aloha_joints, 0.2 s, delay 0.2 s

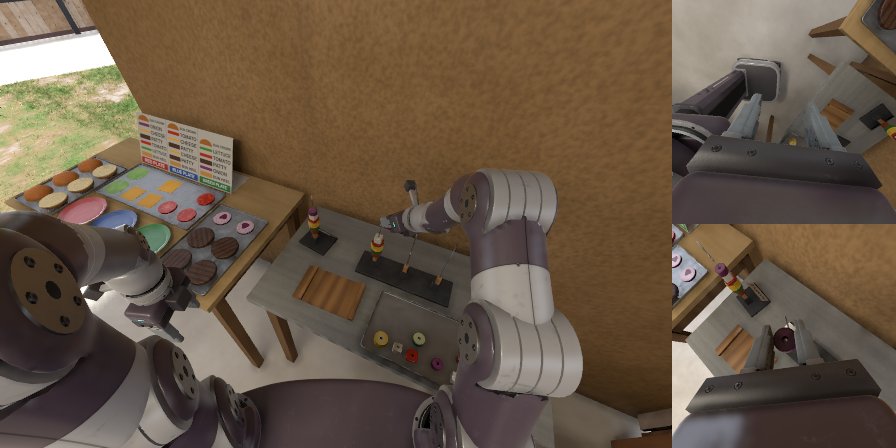R joints 6 25 24 96 105 22 50, 594 -160 311, 64 30 -71, 43 -90 0, 31. L joints 34 2 -14 148 0 44 -129, 245 311 382, 0 0 -100, 100 -9 0, 60. Torso joints 832. Base. Camera 22 1 908, 68 1 -73, 1 -100 0
[0.585, 0.039, -0.240, 2.576, 0.000, 0.770, -2.248, 0.64, 0.099, 0.444, 0.427, 1.673, 1.837, 0.386, 0.879, 0.33, 0.832, 0.000, 0.000, 0.000]

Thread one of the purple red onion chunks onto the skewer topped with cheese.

[0.585, 0.040, -0.240, 2.575, 0.000, 0.770, -2.247, 0.64, 0.070, 0.527, 0.358, 1.619, 1.770, 0.361, 0.975, 0.29, 0.832, 0.000, 0.000, 0.000]
